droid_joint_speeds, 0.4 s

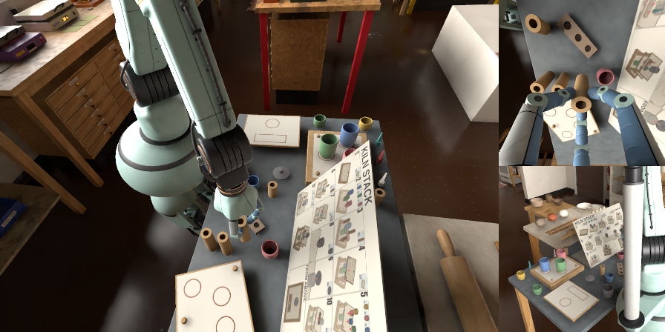R joints 45 21 127 7 29 -21, 267 -275 150, 0 -1 -100, 86 -50 1, 24, tips 0 -19 147, 16 10 147, -19 11 146. Torso joints 312. Base. Camera 386 -554 705, -18 62 -76, 98 18 -9

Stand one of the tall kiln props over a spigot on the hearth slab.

[-0.44, -0.23, -0.02, -0.08, 0.23, 0.05, 0.94, 0.000, 0.003, -0.003, -0.003, -0.001, -0.003, 0.004, -0.002, -0.002, 0.000, 0.000, 0.000, 0.000]
